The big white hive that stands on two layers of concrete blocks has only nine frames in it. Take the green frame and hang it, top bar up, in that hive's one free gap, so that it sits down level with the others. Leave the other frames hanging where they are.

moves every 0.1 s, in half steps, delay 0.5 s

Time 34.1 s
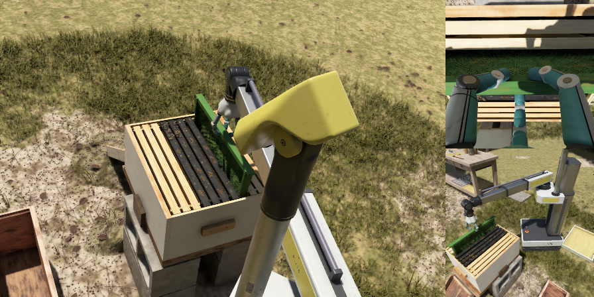C541 R547778594497600499489499401034t500476646i521511646m477514647e553717570

hold
hold
R500500500502500502500
R500498498508500504500
R502498498514500506500
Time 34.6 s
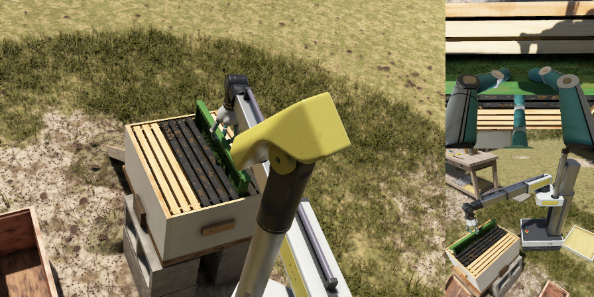C541 R547783594497600499489499401034t500476646i520511645m476513647e553722570

R502496498518500508500
R500496498516498506500
R500496498512498504500
R500496500506500504500
Ri494499498
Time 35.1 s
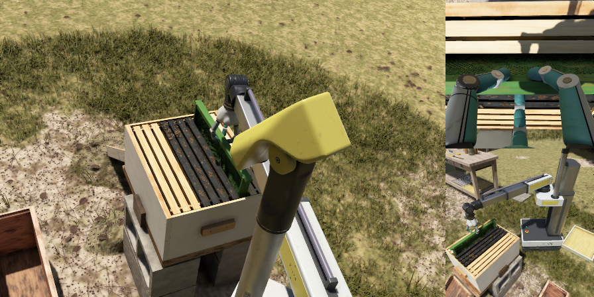C541 R547783594495600502489502401034t500476646i521511646m477513647e555722567

R500498500
hold
hold
hold
R502500498500500500500
